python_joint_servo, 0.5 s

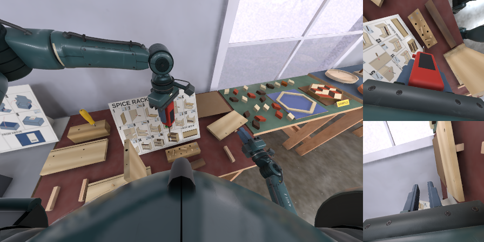R joints -15 12 13 94 -60 29 -16, 479 -308 897, 96 27 0, 0 1 -100, 20. L joints 106 23 -106 100 103 -78 134, 435 55 1064, 0 0 -100, -87 49 0, 42. Torso joints 478. Base. Head 0 49. Camera 108 0 1403, 66 0 -75, 0 -100 0
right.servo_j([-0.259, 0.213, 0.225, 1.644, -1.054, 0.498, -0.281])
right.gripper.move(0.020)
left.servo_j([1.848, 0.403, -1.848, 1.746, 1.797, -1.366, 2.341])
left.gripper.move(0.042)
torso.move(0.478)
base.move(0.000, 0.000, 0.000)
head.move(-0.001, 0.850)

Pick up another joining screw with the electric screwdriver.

left.servo_j([1.972, 0.696, -1.836, 1.850, 1.866, -1.491, 2.159])
left.gripper.move(0.032)
head.move(-0.001, 0.849)
